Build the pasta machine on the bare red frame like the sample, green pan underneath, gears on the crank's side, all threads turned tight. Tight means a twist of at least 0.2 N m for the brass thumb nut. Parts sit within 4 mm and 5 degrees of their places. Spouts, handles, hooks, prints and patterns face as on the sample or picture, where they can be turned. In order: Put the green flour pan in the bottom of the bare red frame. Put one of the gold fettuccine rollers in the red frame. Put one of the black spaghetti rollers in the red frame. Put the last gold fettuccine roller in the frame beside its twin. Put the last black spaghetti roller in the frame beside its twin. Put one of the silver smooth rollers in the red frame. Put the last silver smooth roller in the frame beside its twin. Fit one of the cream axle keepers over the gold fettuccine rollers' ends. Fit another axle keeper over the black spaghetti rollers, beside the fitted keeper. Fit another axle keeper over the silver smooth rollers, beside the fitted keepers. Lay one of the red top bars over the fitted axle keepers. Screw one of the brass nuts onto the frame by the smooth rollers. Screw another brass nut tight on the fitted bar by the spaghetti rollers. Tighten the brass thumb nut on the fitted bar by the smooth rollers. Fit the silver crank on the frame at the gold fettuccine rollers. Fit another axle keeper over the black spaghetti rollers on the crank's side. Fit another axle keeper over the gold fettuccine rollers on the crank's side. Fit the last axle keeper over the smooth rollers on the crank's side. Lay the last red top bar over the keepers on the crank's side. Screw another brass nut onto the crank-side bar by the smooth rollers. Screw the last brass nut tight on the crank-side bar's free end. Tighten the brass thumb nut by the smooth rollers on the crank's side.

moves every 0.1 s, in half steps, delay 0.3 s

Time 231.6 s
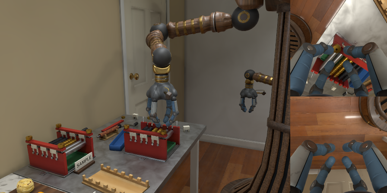C513 R699642720501600501404501473031t500475678i526500679m500526678r474500679e762581637 L515589506499600500451500413040t500530679i530500678m500470679r470500679e518491604

hold
hold
L503496500497500500500t500497500i498500500m500503500r503500500
L502494501t500491500i492500500m500508500r508500500
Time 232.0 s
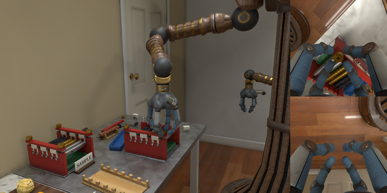C513 R698642720501600501404501473031t500475678i526500679m500526678r474500679e762581637 L515596506500600501456500410040t500530679i530500678m500470679r470500679e519494603

Lt500488500i489500500m500511500r511500500
L503498500500502500500t500488500i488500500m500512500r512500500
L503498500500514500500t500499500i495500500m500502500r502500500
L503500500500526500500t500493495i491500494m500510494r509500494
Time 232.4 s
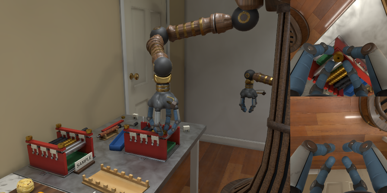C513 R698642720501600501404501473031t500475678i526500679m500526678r474500679e762581637 L515596506500600499456499410030t500524679i526500679m500474679r475500679e519494605

L503502500500532500500t500485489i480501486m501521485r519500486
L503498500500534500500t500480487i474501482m502527482r527499482
L503496500500534500500t500482489i476502484r525498484
L503496500500538500500i477503485m503525484e503506505
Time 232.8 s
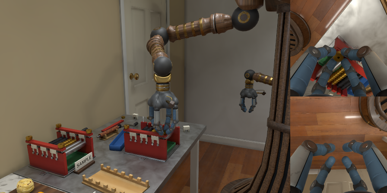C513 R698642720501600501404501473031t500475678i526500679m500526678r474500679e762581637 L515596506500600499444499417021t500520679i521499679m498479679r479501679e520496605

L502494501500560500500t500485491i481505488m505522487r521496487
L502494501500584500500t500489494i486506492m506516491r516495491
L503494500500596500500r516494491
L503494500500598500500t500487492i482507489m506519488r519494489e515540507
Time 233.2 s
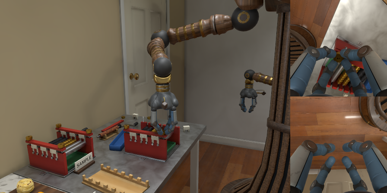C513 R698642720501600501404501473031t500475678i526500679m500526678r474500679e762580637 L515596506500600499422499437019t500519678i519497677m496480677r481503677e521499606

L503494500500598500500t500485491i479507487m507522486r521494487
L503496500500598500500t500484490i478507486m507524485r522494486
L503494500500598500500i478507486r522493486e518542504
L503494500500598500500t500483490i477507485m507525484r524493485
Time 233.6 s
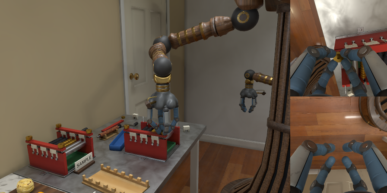C513 R698642720501600501404501473031t500475678i526500679m500526678r474500679e762580637 L515596506500600499400500505019t500519678i520498677m497480677r481502677e525509608

L503494500500598500500i477508485
L503494500501598498500e522548497
L501494498501598498500
L501494498500598500500
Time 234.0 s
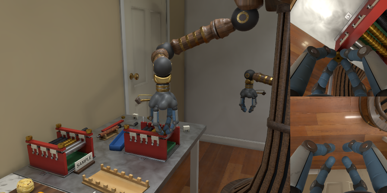C513 R698642720501600501404501473031t500475678i526500679m500526678r474500679e762581637 L515596506500600499430501572019t500518677i519498677m497480677r481502677e529520609

L503494500500598500500e528550497
L501494498500600500500
L501494498500600500500t499483490i478507486m508525484r524492485
L501494498500598500500e531552486
